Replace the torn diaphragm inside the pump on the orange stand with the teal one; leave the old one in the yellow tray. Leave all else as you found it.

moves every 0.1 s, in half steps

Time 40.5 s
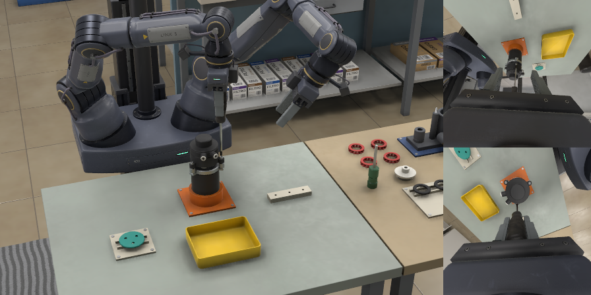C531 R497709655500600500522500598029e421662670 L534714653443582503494500400061e547662727

R496498502499606498500
R496498502500610500500
R496498502502608499500
R496498502500608500500
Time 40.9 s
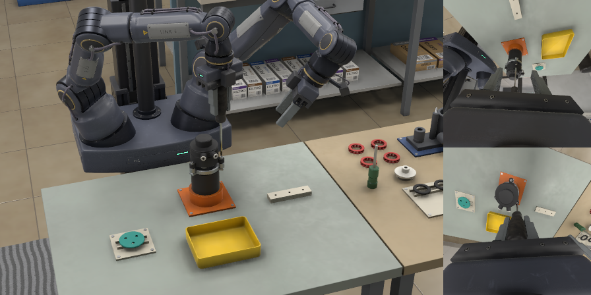C531 R497709655500600500585500552029e421659673 L534714653443582503494500400061e547662727

R496498502500608500500e503492516
R498498501499602498500
R498506501499566498500
R496514502500516500500
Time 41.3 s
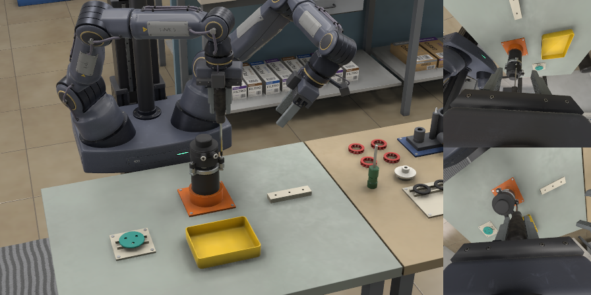C531 R497710655500600500599500487029e422657676 L534714653443582503494500400061e547662727

R496512502500458500500
R496506502500414500500
R498506501500396500500
R498506501501392502500e498520472
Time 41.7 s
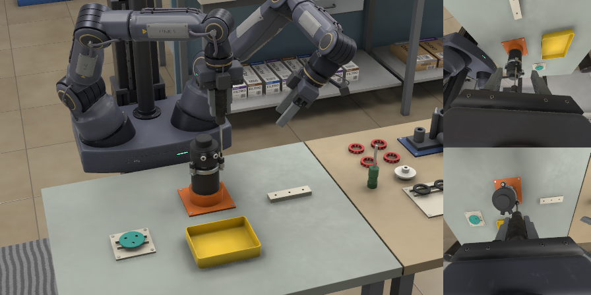C531 R497711655500600499593500536029e421658674 L534714653443582503494500400061e547662727

R498506501500388500500
R496506502500388500500
R496506502500388500500
R498506501500390500500
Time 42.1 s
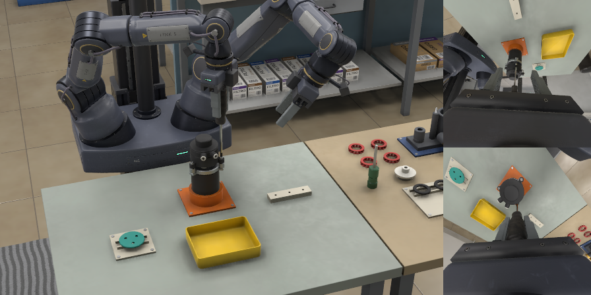C531 R497711655500600499547501588029e420661670 L534714653443582503494500400061e547662727

R498506501500388500500e501524475
R498506501500390500500
R498506501502390499500
R496506500502390499500
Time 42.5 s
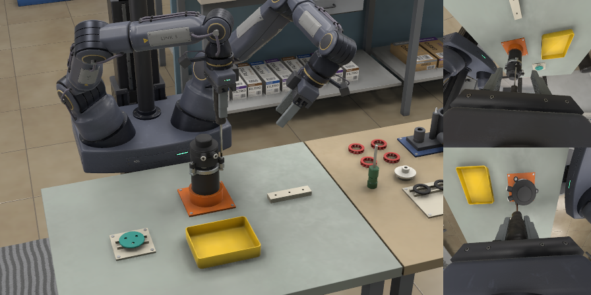C531 R497711655500600499468501595029e421665666 L534714653443582503494500400061e547663727

R496506502500390500500e500524478
R496506502500388500500
R498506501500390500500
R498506501500396500500
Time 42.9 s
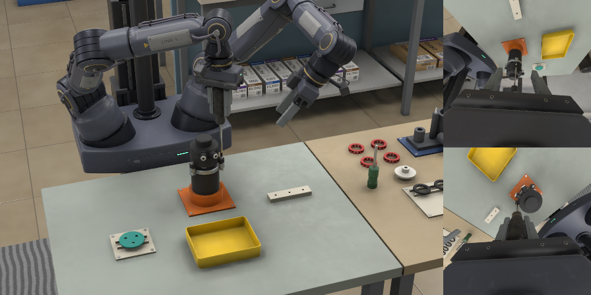C531 R497711655500600500410500543029e421669662 L534714653443582503494500400061e547663727

R498506501500432500500
R498506501502474499500
hold
hold
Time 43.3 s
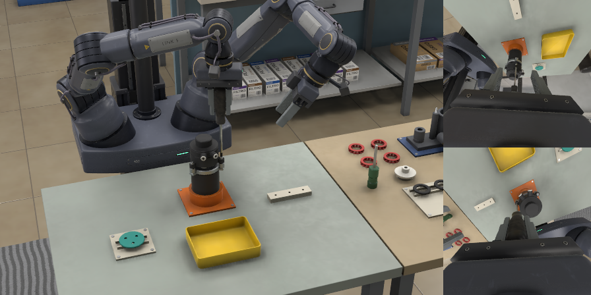C531 R497711655500600500400500505029e421670662 L534714653443582503494500400061e547663727

R496496502
R496488502500506500500
R496488502500544500500e502496504
R496494502500584500500e501492506
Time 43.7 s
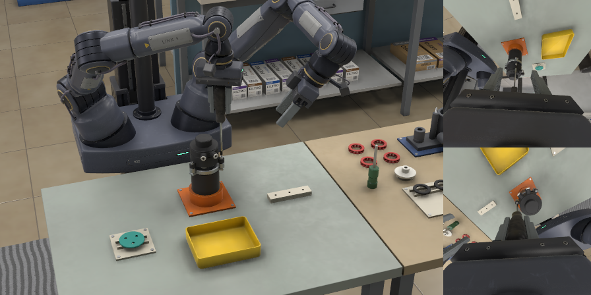C531 R497709655500600500404500527029e421669662 L534714653443582503494500400061e547663727

R496498502500604500500
R498498501500606500500
R498496501499606498500
R496498502499608498500e499486512
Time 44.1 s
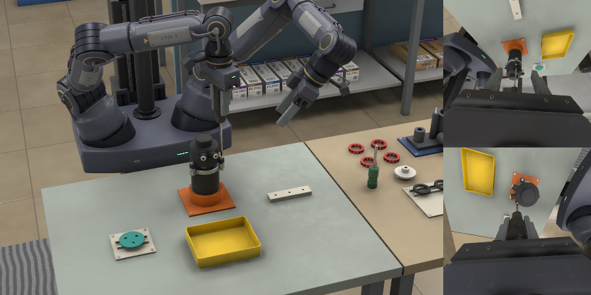C531 R497709655500600500453500588029e421665666 L534714653443582503494500400061e547662727

R497498504500608500500
R496498502500608500500
R498498501500608500500
R496498502500610500500
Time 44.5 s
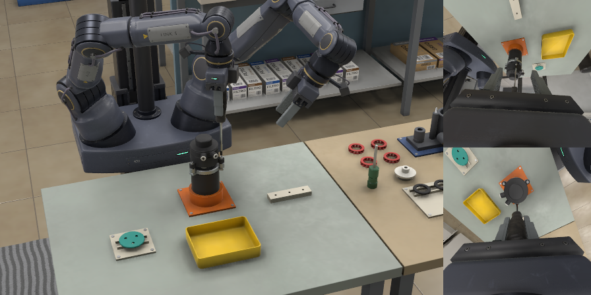C531 R497709655500600500521500598029e421662669 L534714653443582503494500400061e547662727

R496498502500608500500e502490513
R496498502499608498500
R498498501499610498500
R496498502500608500500
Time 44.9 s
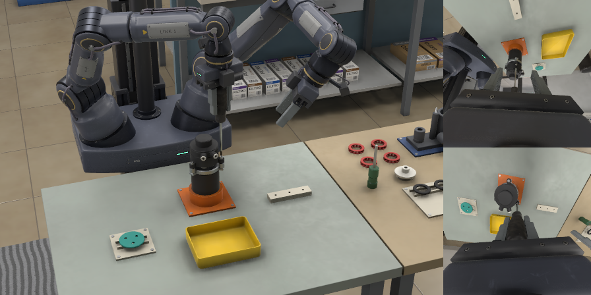C531 R497709655500600500590500543029e421659673 L534714653443582503494500400061e547662727

R496498502500608500500
R498498501499600498500
R496506502499564498500e500498504
R496514502500516500500
